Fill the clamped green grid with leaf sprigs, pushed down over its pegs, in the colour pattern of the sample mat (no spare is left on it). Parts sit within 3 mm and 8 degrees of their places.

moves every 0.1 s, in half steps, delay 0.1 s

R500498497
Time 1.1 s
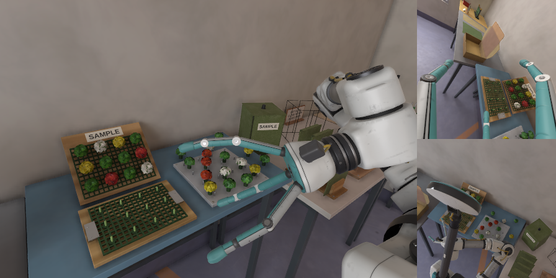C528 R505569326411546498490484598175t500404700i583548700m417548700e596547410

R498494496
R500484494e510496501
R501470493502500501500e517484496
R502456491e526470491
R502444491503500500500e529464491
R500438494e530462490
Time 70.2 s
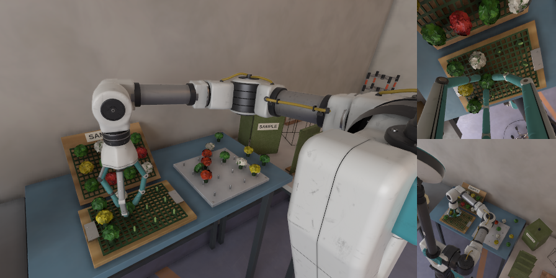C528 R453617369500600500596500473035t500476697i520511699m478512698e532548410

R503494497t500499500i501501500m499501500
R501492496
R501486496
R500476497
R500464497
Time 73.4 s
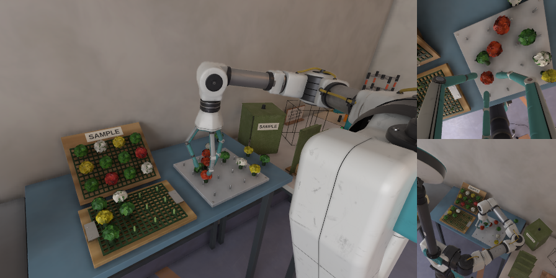C528 R506612412500600500596500473052t500468699i528516700m472516700e592547434

R501524498
R501522498t500502500i497498500m503499500
R500518497t500504500i495497500m505497500
R500512497t500504500i495497500
Rt500504500i495497500m505497500
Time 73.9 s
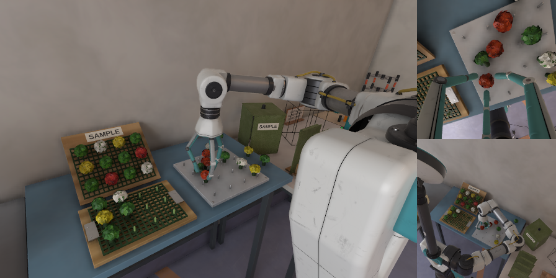C528 R507617412500600500596500473044t500471699i525514700m476514700e592549434

Rt500504500i495497500m505497500
Rt500504500i495497500m505497500
Rt500504501i495497500m505497500
Rt500503499i495497498m505497498
Rt500507497i490494496m510495496
R500488497t500509496i487493495m513493495
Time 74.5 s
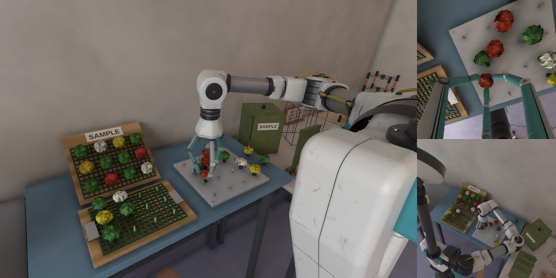C528 R507617412500600500596500473034t500475700i520511700m480511700e592549434

R500476497
R498456496t500508498
R498444496i489493496
R495438493
R492442488
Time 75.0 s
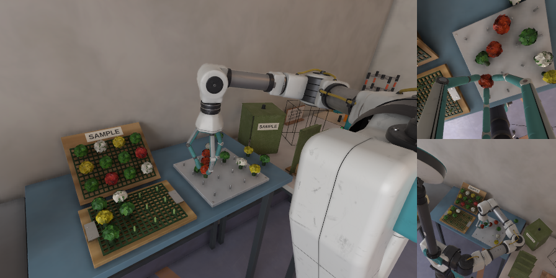C528 R506611412500600500596500473032t500476698i518511699m481511699e592546434

R475456470
R460472449
R438486425
R426494408
R418498399
